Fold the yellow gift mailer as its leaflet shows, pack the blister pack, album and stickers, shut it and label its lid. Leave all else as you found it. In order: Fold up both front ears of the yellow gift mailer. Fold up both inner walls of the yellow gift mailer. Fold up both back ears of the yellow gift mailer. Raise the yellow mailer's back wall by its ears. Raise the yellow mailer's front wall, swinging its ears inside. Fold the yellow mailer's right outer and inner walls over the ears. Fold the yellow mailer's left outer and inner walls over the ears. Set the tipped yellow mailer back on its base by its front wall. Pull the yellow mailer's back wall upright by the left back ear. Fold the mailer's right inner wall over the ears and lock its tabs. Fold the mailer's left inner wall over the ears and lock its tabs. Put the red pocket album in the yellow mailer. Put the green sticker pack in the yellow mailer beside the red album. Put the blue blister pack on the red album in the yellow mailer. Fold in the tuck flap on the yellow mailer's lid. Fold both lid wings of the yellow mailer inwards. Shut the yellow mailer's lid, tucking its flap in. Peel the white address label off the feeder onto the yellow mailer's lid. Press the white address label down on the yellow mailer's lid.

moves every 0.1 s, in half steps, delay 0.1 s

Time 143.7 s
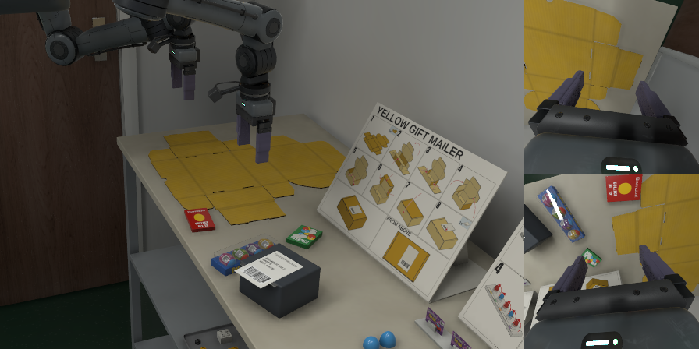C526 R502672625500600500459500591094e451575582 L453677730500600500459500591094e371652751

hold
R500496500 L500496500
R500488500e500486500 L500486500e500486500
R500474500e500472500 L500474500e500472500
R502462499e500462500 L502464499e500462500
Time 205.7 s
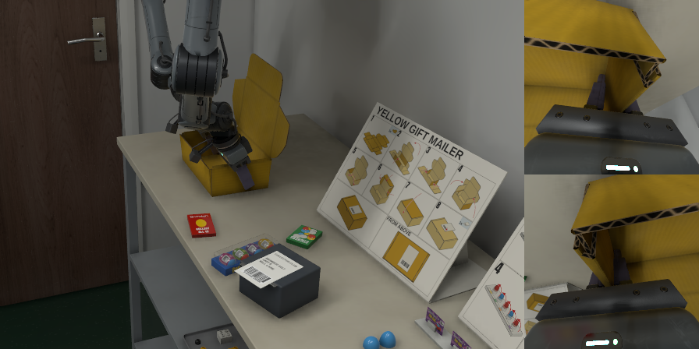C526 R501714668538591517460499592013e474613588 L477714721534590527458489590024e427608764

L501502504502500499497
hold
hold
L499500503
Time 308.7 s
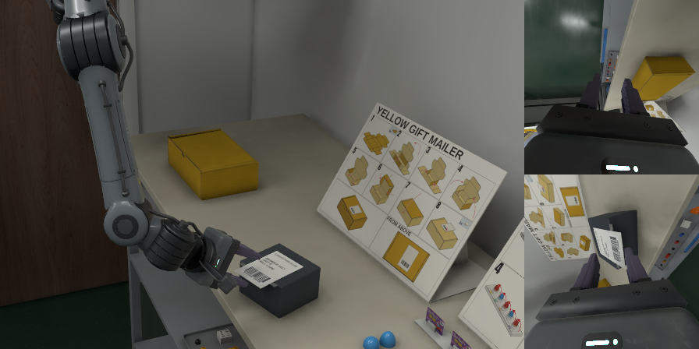C526 R503696541562555556460584463047e437591538 L406681703534589469590479539039e336578771

R518516517500500500500
R506504505
hold
R499500498500500500460
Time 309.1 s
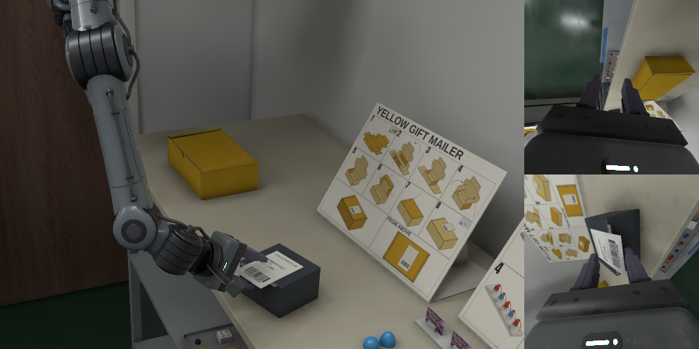C526 R506698544562555556460584463047e438593541 L405681703534589469590479539039e336578771

R500500500500500500460
R500500500500500500460
hold
hold
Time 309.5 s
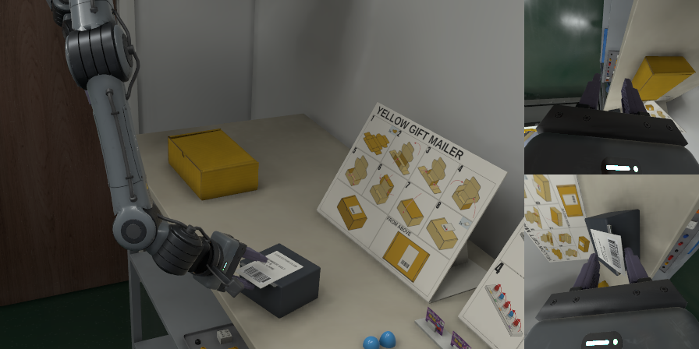C526 R506698544562554556460584463040e438594541 L406681703534589469590479539039e336578771

R500500500500500500461
hold
hold
hold
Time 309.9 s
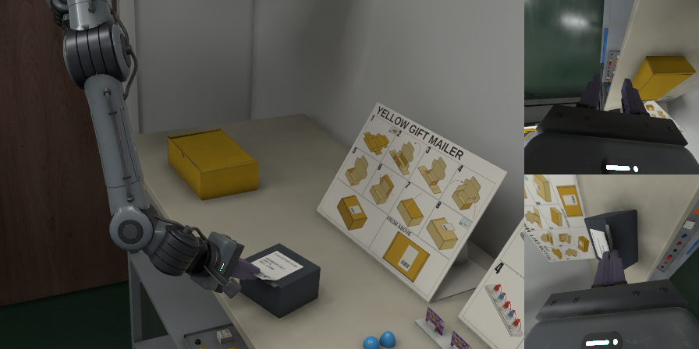C526 R505697543562554557460584464000e437593540 L405681703534589469590479539039e336578771

hold
R506508506
R506502505
R506494505
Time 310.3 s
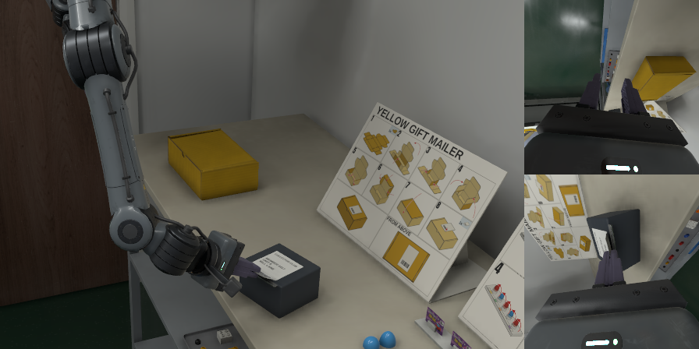C526 R505697543562554557460584464000e437593540 L405682703534589469590479539039e336578771

R503488503
R503480501
R497466499
R491454492
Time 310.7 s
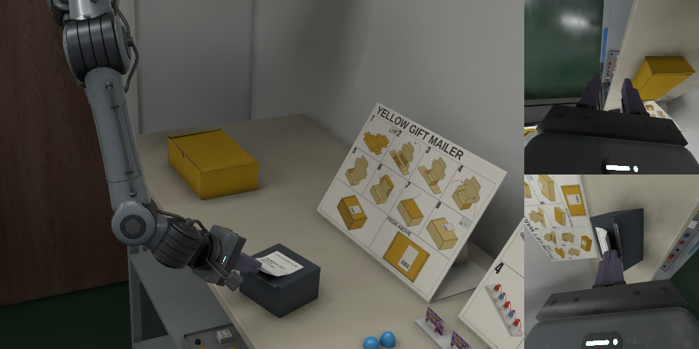C526 R505692543562554556460584463000e439585533 L406681703534589469590479539039e336578771

R490448488
R489450491
R489450493
R489452493
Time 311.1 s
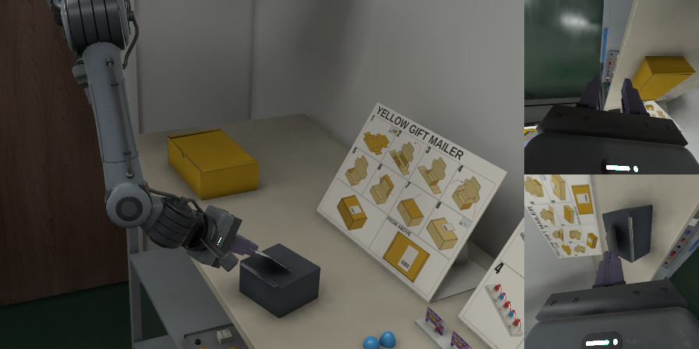C526 R502680541562555556460584463000e441572524 L405681703534589469590479539039e336578771

R494470495
hold
R501500502
hold
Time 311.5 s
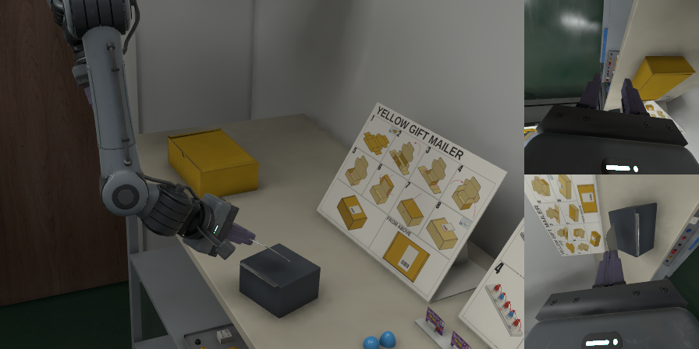C526 R502677540562555556460584463000e442568522 L405681703534589469590479539039e336578771

hold
hold
R491500545500504500500
R482500589500506500500
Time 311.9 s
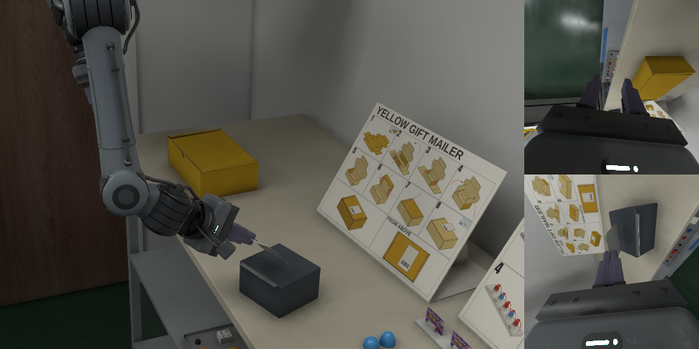C526 R501677544563554556459584464000e442566522 L406681703534589469590479539039e336578771

R477502608500506500500
R477502606500506500500
R478500605500506500500
R481500607500508500500
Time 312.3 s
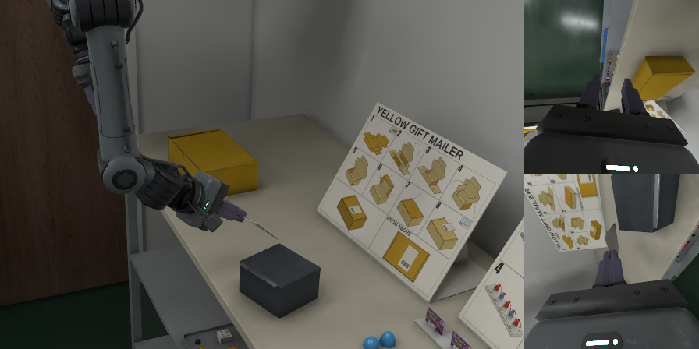C526 R496677567566555552458584466000e443565522 L406681703534589469590479539039e336578771

R481500607500508500500
R478500605503506501500
R478500605502506499500e495538518
R480500605500506500500
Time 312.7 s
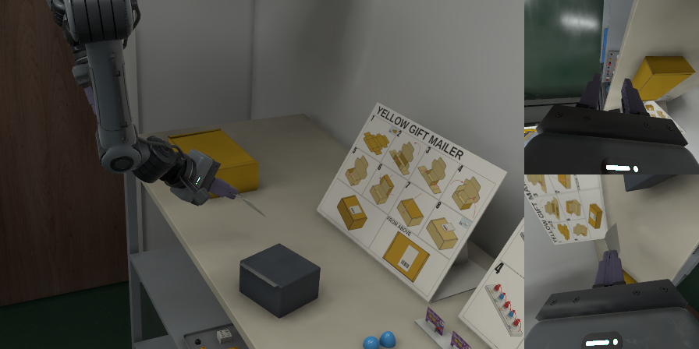C526 R492677590568554549456584469000e442572525 L406681703534589469590479539039e336578771

R479500607500506500500
R478500605500506500500
R478500605500508500500
R480498605500508500500
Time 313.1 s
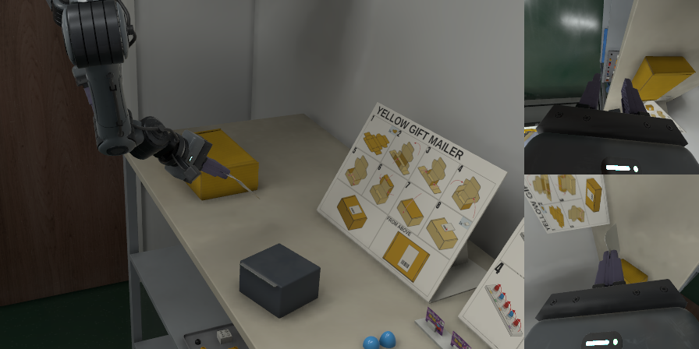C526 R487677614571554545454584471000e438585532 L406681703534589469590479539039e336578772

R480492603500506500500
R480484603500506500500
R480484603500508500500
R480490605500508500500e477560574
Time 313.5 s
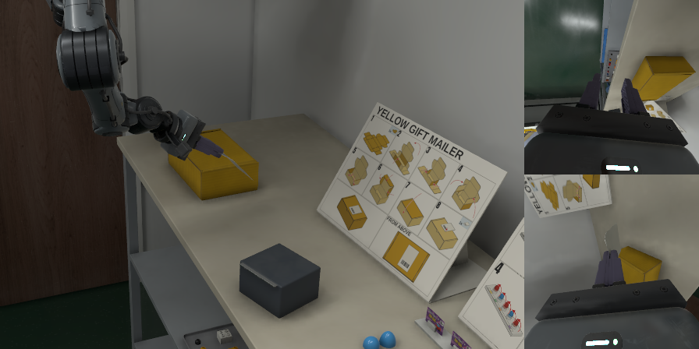C526 R483675637573555541453584473000e432598544 L406681703534589469590479539039e336578771

R478496605500506500500
R480498605500506500500
R478504603500508500500
R478506603502508499500
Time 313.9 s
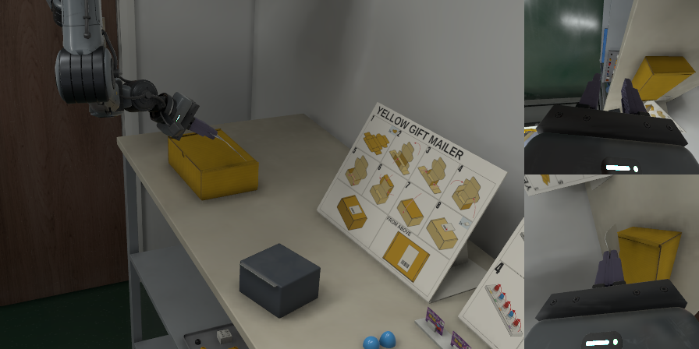C526 R477675663576554536451584476000e425611565 L406681703534589469590479539039e336578771

R478512603500506500500
R481518594500506500500
R489512558
R495504518
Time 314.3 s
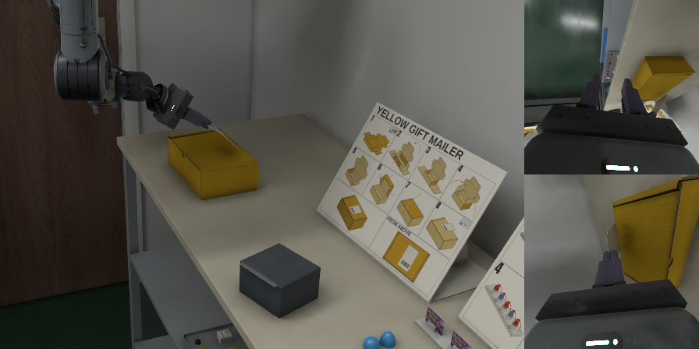C526 R474677679577554534451584478000e419616585 L405681703534589469590479539039e336578771

hold
hold
hold
hold
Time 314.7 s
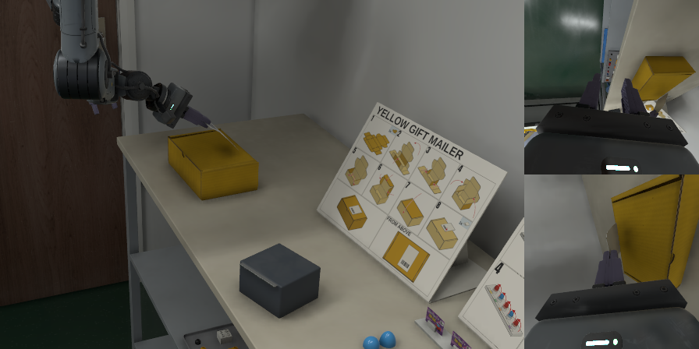C526 R474677679577554534450584478000e419616585 L406681703534589469590479539039e336578771

hold
hold
R498528501500494500500 L544502493499500503497
R494552502500490500500e513500502 L587502483497498505495
R499548498 L609502479496498508500
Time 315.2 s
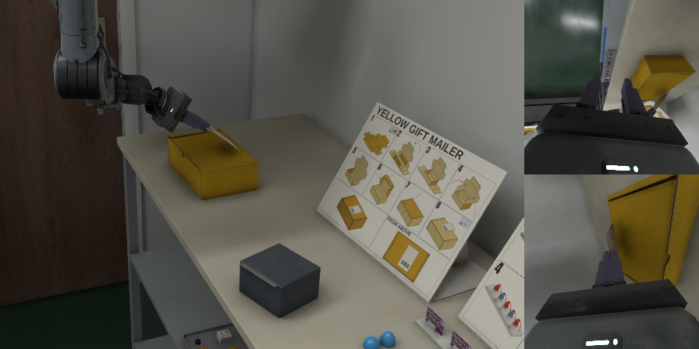C526 R473683679576554537451584476000e420616585 L415682701533589468590481540039e341584769

R496534499 L605502480497498509500
R491526499501498502500 L603502482496498508500
R492524496 L603502480496498508494
R494524495 L603504480496498508500
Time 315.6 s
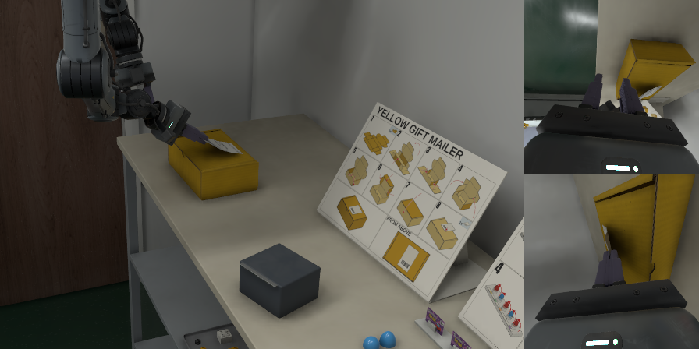C526 R472690678575554538451584476000e420616587 L438683697528590466590488542028e358597762

R493522498 L603502482498498507497
R493512498 L601502481498498507500
R497504499 L602502478496498508497
L602502478496498508500
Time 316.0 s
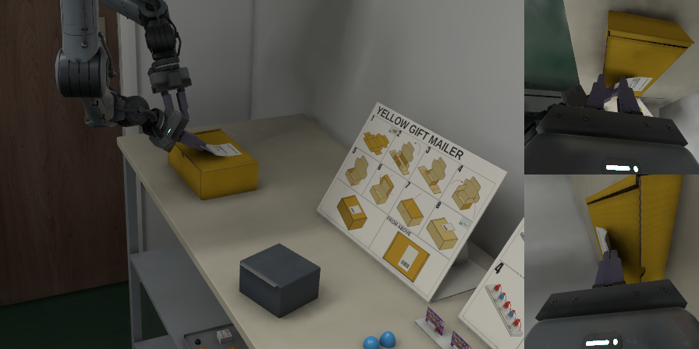C526 R471693678575554538451584476000e419616588 L460683693524590464590494543022e379604753

L603502480498498507497
L603502482498498507500
L595506481498498507500
L560522479
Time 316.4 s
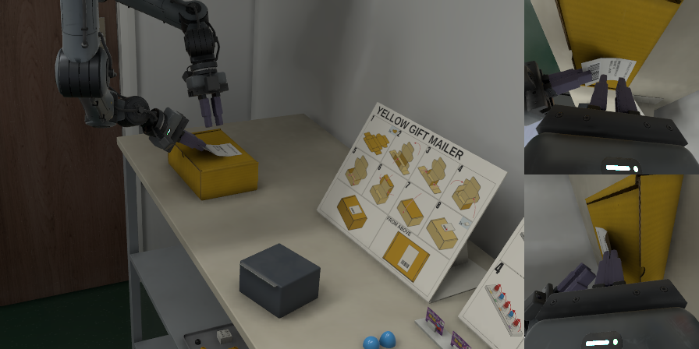C526 R471693678575554538451584476000e419616588 L483684688519591462590499545019e402603742

L521538479501500502500
L502548479
L502548480
L502540487
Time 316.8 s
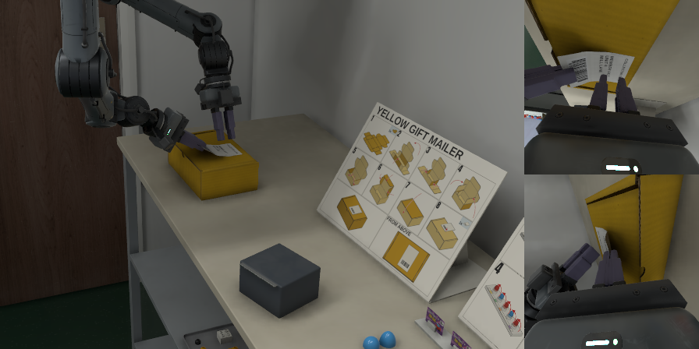C526 R471693678575555538451584476000e419616588 L486694684518591462590500544019e407604735

R500500500500500500518 L501532496
L500520500
hold
L498510501
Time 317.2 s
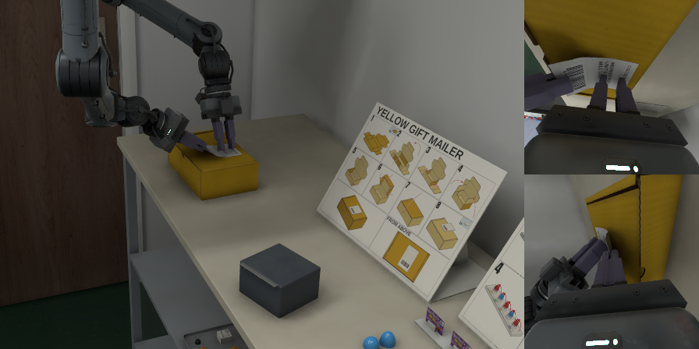C526 R472693678575554538451584476017e419616588 L486697683518591462590501544019e409604733

hold
hold
R499498498
R490492495
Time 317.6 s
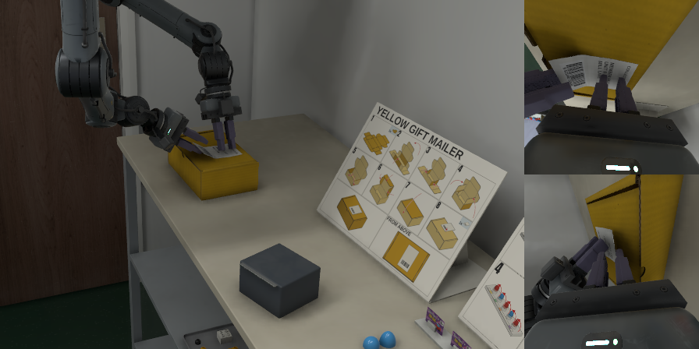C526 R471693678575554538451584476018e419616588 L486697683519591463590500545019e408604733

R478484490
R473482487
R473480481500500500516 L498504501
R475470460 L496482499
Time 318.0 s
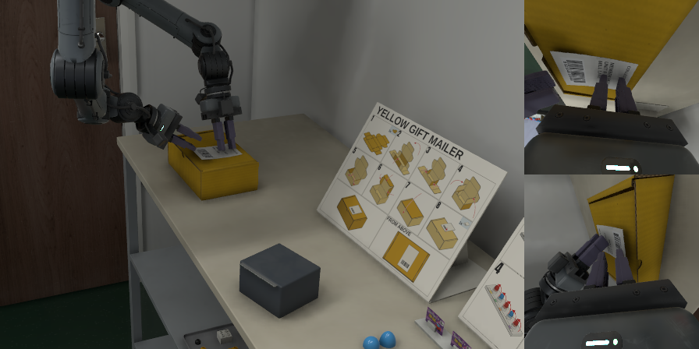C526 R466689675575555538451584476018e417616584 L486697683519591463590500544019e408604733

R476462436500500500532 L486460496
R474458424 L455460476
R476460430 L425480463
R484474457 L436508470498500501500
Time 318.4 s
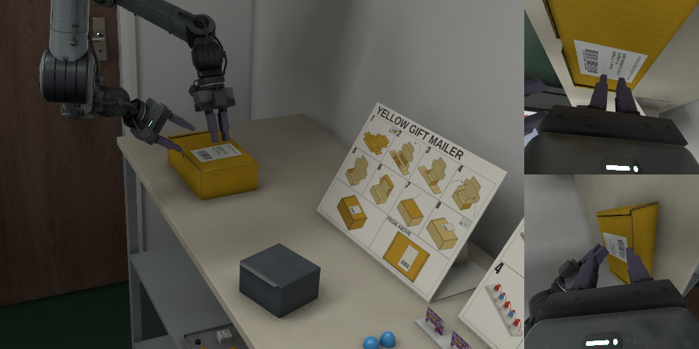C526 R460680660574555538451583475050e416612567 L477690679519591463590500545019e399606738

R498490486499502498500 L471530486
L493536498
L497532499
L497520499
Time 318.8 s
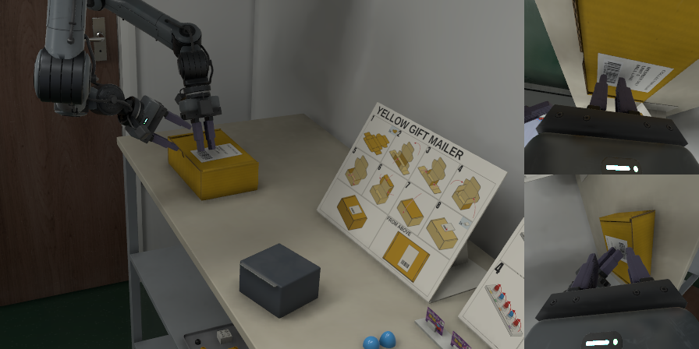C526 R460679659575555537451584476050e415611566 L473697677519591462590500545019e397608736

L500504500
L500484500
L495464506502500499508
R500500500 L480462529503500495500
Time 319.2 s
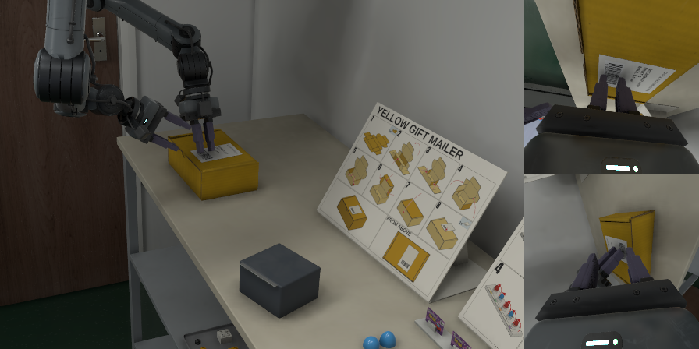C526 R460679659575554537451584476050e415611566 L473692678520591463590499545019e396608738

L463470556503500491516
L453474569507500487500
L453474569507500487512
L452476567505500488500
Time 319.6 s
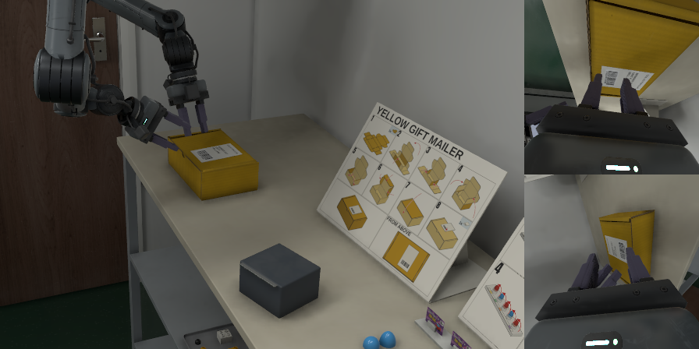C526 R460679659575555537451584476050e415611566 L464687691527590466589490544042e381605751

L454476567505500488508
L454474567507500487500
L457476564505500488500
L472486538502500493500
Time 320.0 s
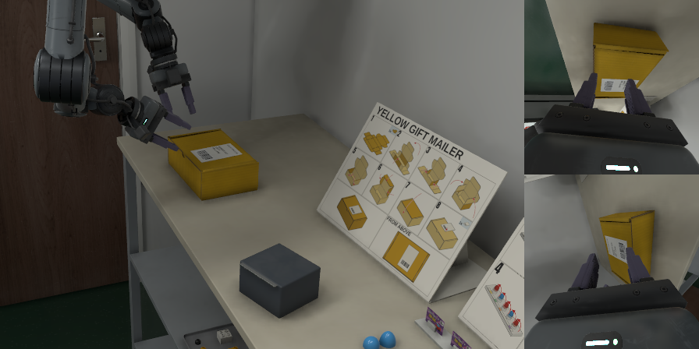C526 R460679659575555537451584476050e415611566 L454682705535589470588480544050e366598763

L491496511501500497500
hold
hold
hold
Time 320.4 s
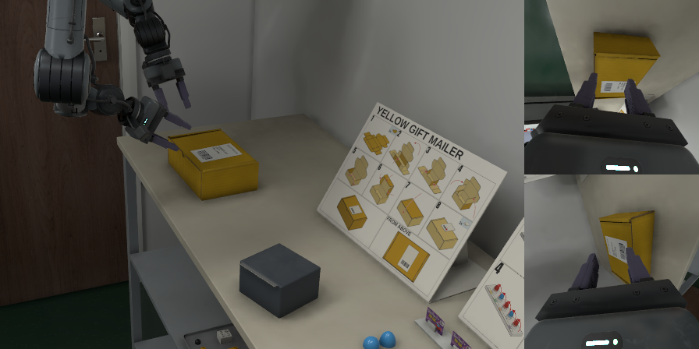C526 R460679659575555537451584476050e415611566 L452681707536589471587479544050e364596764

hold
hold
hold
hold
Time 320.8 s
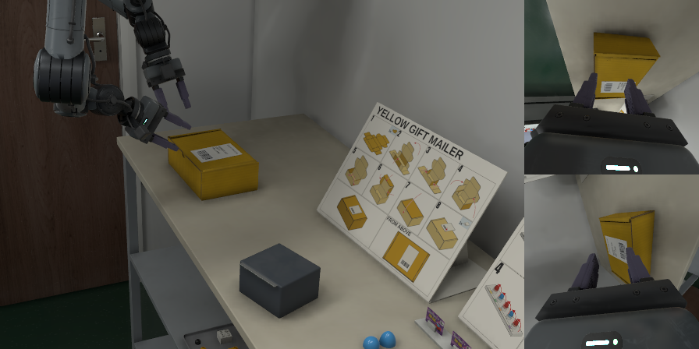C526 R460679659575555537451584476050e415611566 L452681707536589471587479544050e364596764

hold
hold
hold
hold
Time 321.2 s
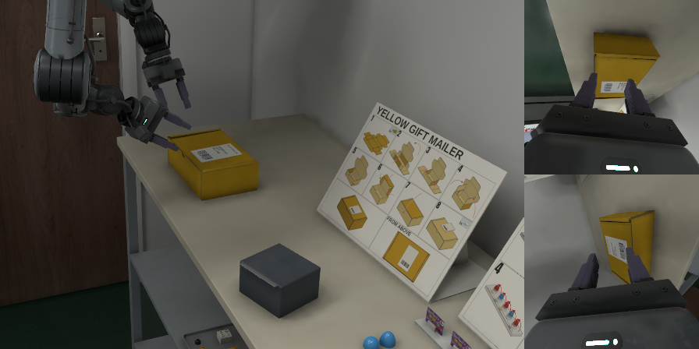C526 R460679659575555537451584476050e415611566 L452681707536589471587479544050e364596764

done
